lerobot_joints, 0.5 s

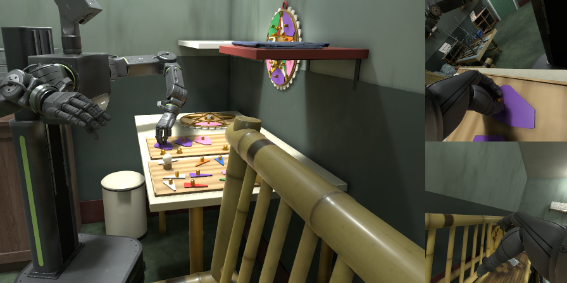R joints 113 125 -95 122 53 -38 61, 390 -577 258, 72 1 -69, 53 -65 54, 81, tips 13 -10 103, 18 89 104, 3 90 105, -11 90 102, -24 88 86. L joints 97 53 -118 126 110 -41 -49, 341 96 26, 0 0 -100, 27 96 0, 9, tips 12 -27 105, 20 -51 105, 6 -47 106, -8 -34 55, -18 -33 50. Torso joints 573. Base. Camera 694 -1237 437, -11 95 -29, 99 12 1
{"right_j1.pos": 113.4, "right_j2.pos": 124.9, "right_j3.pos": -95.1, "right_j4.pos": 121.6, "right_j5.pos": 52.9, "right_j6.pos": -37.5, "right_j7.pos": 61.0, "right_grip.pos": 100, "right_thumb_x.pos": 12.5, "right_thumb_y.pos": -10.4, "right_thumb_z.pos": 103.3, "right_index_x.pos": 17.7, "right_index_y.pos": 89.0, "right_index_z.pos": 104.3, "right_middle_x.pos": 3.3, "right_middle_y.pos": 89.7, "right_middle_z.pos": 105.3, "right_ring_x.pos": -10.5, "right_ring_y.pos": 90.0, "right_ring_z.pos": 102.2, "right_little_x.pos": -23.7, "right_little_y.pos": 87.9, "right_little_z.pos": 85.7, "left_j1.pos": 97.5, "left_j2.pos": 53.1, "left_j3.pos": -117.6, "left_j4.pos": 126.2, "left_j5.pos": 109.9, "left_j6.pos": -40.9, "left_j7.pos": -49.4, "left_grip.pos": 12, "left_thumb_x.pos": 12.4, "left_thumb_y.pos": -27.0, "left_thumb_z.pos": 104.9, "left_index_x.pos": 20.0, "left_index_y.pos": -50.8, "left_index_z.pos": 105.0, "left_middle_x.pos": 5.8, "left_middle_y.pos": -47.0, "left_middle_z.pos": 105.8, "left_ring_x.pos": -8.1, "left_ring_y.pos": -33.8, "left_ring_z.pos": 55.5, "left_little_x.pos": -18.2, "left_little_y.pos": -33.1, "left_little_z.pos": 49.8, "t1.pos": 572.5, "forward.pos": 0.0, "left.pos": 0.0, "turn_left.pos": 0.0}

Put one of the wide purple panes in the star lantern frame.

{"right_j1.pos": 113.4, "right_j2.pos": 125.0, "right_j3.pos": -95.0, "right_j4.pos": 121.7, "right_j5.pos": 53.0, "right_j6.pos": -37.6, "right_j7.pos": 60.9, "right_grip.pos": 100, "right_thumb_x.pos": 12.5, "right_thumb_y.pos": -10.3, "right_thumb_z.pos": 103.3, "right_index_x.pos": 17.8, "right_index_y.pos": 89.0, "right_index_z.pos": 104.3, "right_middle_x.pos": 3.3, "right_middle_y.pos": 89.6, "right_middle_z.pos": 105.3, "right_ring_x.pos": -10.6, "right_ring_y.pos": 89.9, "right_ring_z.pos": 102.2, "right_little_x.pos": -23.7, "right_little_y.pos": 87.8, "right_little_z.pos": 85.8, "left_j1.pos": 101.7, "left_j2.pos": 58.3, "left_j3.pos": -117.2, "left_j4.pos": 129.8, "left_j5.pos": 109.2, "left_j6.pos": -42.1, "left_j7.pos": -42.9, "left_grip.pos": 0, "left_thumb_x.pos": 12.9, "left_thumb_y.pos": -34.8, "left_thumb_z.pos": 103.6, "left_index_x.pos": 19.8, "left_index_y.pos": -44.8, "left_index_z.pos": 104.8, "left_middle_x.pos": 4.8, "left_middle_y.pos": -45.5, "left_middle_z.pos": 104.4, "left_ring_x.pos": -8.1, "left_ring_y.pos": -33.8, "left_ring_z.pos": 55.5, "left_little_x.pos": -17.9, "left_little_y.pos": -33.1, "left_little_z.pos": 49.0, "t1.pos": 572.3, "forward.pos": 0.0, "left.pos": 0.0, "turn_left.pos": 0.0}
